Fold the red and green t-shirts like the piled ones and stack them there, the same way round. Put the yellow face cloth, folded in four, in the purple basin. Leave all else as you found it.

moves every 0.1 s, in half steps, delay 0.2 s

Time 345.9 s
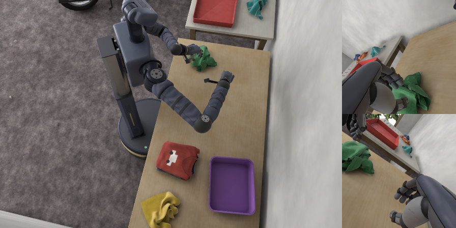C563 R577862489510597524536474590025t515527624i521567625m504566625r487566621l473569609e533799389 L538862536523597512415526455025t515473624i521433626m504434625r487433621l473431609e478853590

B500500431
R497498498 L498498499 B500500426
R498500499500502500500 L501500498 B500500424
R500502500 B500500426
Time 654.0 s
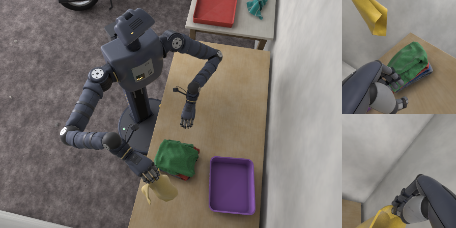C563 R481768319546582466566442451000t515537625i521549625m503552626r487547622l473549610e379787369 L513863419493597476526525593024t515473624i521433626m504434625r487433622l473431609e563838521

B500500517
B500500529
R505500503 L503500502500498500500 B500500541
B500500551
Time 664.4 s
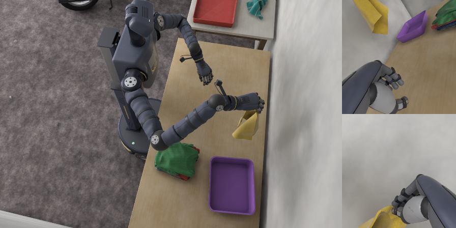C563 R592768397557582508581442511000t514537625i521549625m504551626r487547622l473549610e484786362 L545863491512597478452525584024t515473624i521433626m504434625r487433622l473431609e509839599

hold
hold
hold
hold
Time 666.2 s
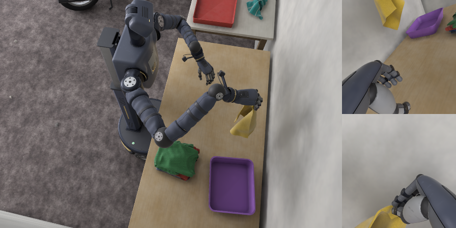C563 R591771403549587502587451497000t514537625i521549625m504552626r487547622l473549610e488783365 L546861493504596474435522572046t515484624i521422626m504423625r487422622l473420609e508841598

R498508520504514509500 L505496503492484509500
R498508520504514509500 L506494501491484511500
R498508520505514508500 L506496501491482511500
R498508520507514509500 L506496501490482508500
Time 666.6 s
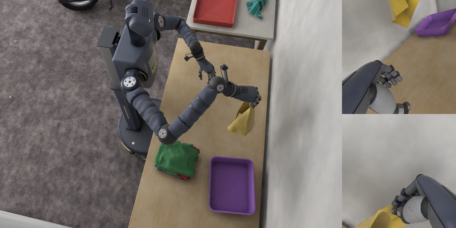C563 R590773407543590500589457486000t514537625i521549625m503552626r487547622l473549610e493781368 L548861493500595469424520562046t515484624i521422626m504423625r487422622l473420609e506843598

R497508521507516509500 L504496500490484508500
R497508521505516508500 L504496500490484508500
R497508521505514508500 L506496501490482508500
R498508520507514509500 L504496500489482507500
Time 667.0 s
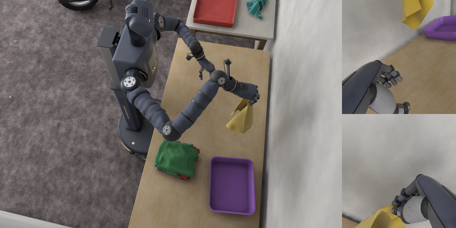C563 R590775411537593499589464474000t514537625i521549625m503552626r487547622l473549610e497780371 L549860493497592462416518551046t515484624i521422626m504423625r487422622l473420609e504845597

R498510522507516509500 L505496499488484509500
R498510522508516507500 L505496499488484509500
R500510523508514507500 L505498499489482507500
R500512523509514508500e517490519 L505498496489482507500
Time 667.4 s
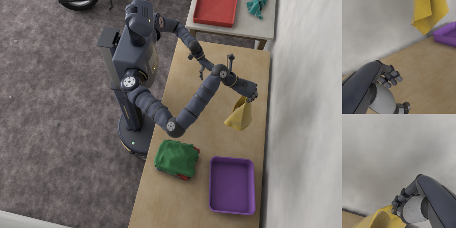C563 R589777415533595500588470464000t514537625i521549625m503552626r487547622l473549610e501778375 L550859493497589455409516539046t515484624i521422626m504423625r487422622l473420609e501848595

R497512524509516508500 L505496496487484506500
R497510524509516505500 L505496496487484506500
R500510523509516505500 L504498498487482506500
R500512523510516506500 L505496496488482505500
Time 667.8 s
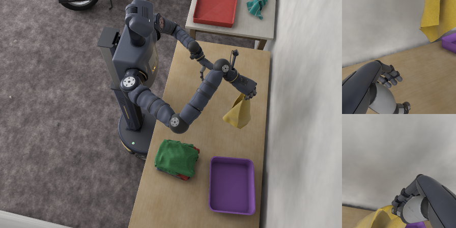C563 R589780421527596503584478451000t514537625i521549625m503552626r487547622l473549610e505776379 L552858492498584445404513524046t515484624i521422626m504423625r487422622l473420609e498852593

R497512524510516506500 L503498495488482505500
R498512522509516505500 L503498495486482504500
R498510522509516505500 L503498495486484504500
R498508520511516504500 L504496493486484504500
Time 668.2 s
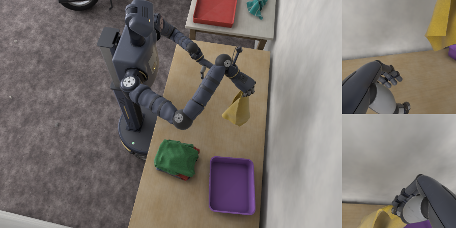C563 R589782426524597507579484441000t515537625i521549625m503552626r487547622l473549610e509776384 L553857491501579439401511512046t515484624i521422626m504423625r487422622l473420609e493856589

R498508520511514504500 L506498494485482503500
R498508520510514503500e506488513 L503498495485482503500
R498508520510516503500e501476510 L503498495486482501500
R497506517511516502500e501474510 L504498493486482501500
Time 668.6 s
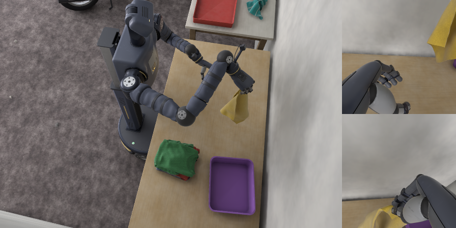C563 R588784431522597512572492431000t515537625i521549625m503552626r487547622l473549610e513777388 L554856489508572431400509498046t515484624i521422626m504423625r487422622l473420609e487861584

R497506517511516502500e499480506 L502498492486482501500
R497506517511514502500e501478510 L502498492486482501500
R497506517511514502500e499476509 L502498492486482501500
R498506515511516502500e499480509 L503498490485482498500
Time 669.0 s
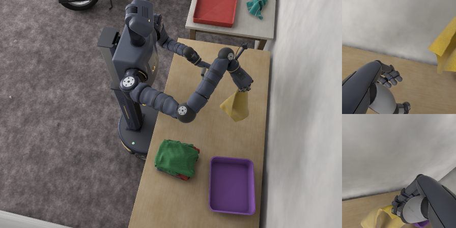C563 R588786435522596517562500422000t515537625i521549625m503552626r487547622l473549610e513772390 L555855488518563424402506482046t515484624i521422626m504423625r487422622l473420609e480865577

R496504514509516501500e501486510 L502498489485482498500
R496506514509514501500e502490508 L502498489485482498500
R496506514511514502500e502492508 L502498489486482496500e460510458
R496504514512516500500e502492508 L501500487486482496500e468506467
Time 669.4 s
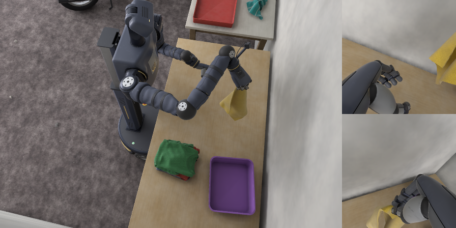C563 R587788439523595522553506415000t515537625i521550625m503552626r487547622l473549610e513768392 L556855485528554421405503468046t515484624i521422626m504423625r487422622l473420609e472869569

R496504514510516499500e502490508 L501500487486482496500e479504473
R497504512507514500500e500490507 L502498489486482496500e482504475
R498504511507512500500e500490504 L501498491489486496500e483504478
R499500506507508500500 L502500492492490498500e489502484
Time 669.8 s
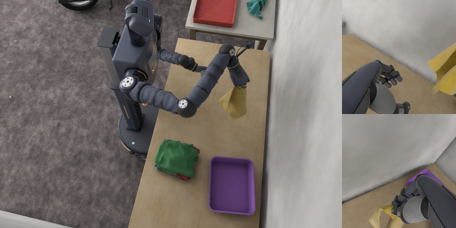C563 R587789442526593526543513411000t515537625i521550625m503552626r487547622l473549610e513766394 L557854483540545420410501455046t515484624i521422626m504423625r487422622l473420609e465871561

R498500503504506500500 L501500494495492497500e496500491
L501498498497496498500
hold
R499500502 L500500500
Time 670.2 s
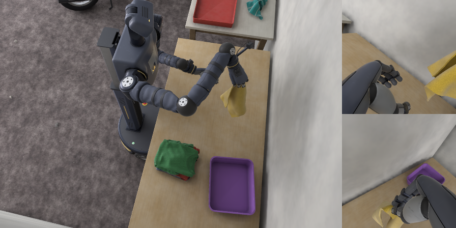C563 R587789444528591529537517409000t515537625i521550625m503552626r487547622l473549610e513765395 L558854481548539421414500448046t515484624i521422626m504423625r487422622l473420609e463871558

hold
hold
hold
hold
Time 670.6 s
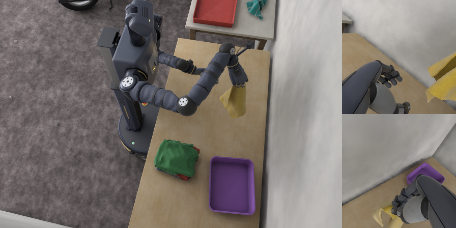C563 R586789444529591529536517408000t515537625i521550625m503552626r487547622l473549610e513765395 L558853481549538421415500448046t515484624i521422626m504423625r487422622l473420609e463871558

hold
hold
hold
hold
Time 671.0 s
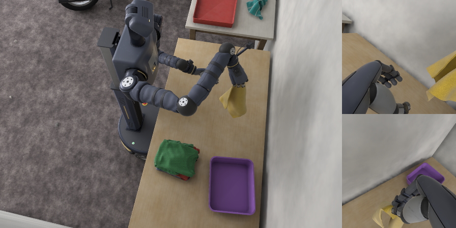C563 R586789444528591529536517409000t515537625i521550625m503552626r487547622l473549610e513765395 L558853481549538421415500448046t515484624i521422626m504423625r487422622l473420609e463871558

hold
hold
hold
hold
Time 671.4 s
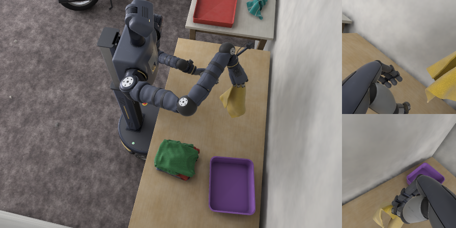C563 R586789444528591529536517409000t515537625i521550625m503552626r487547622l473549610e513765395 L558853481549538421415500448046t515484624i521422626m504423625r487422622l473420609e463871558

hold
hold
hold
hold
